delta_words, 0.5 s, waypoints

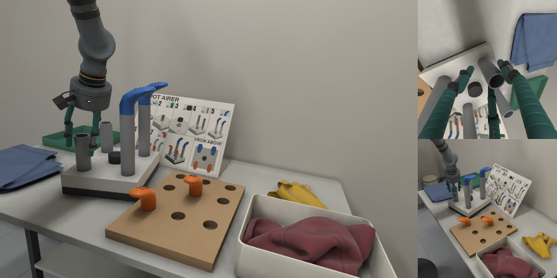R -349 273 714, -25 95 19, -92 -18 -34, 66. Base. Camera 430, 2 30 95, 100 -8 0

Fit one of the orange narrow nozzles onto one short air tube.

R right 36 up 73 near 48 tipnear 4 cw 11 tipleft 1 B500500500
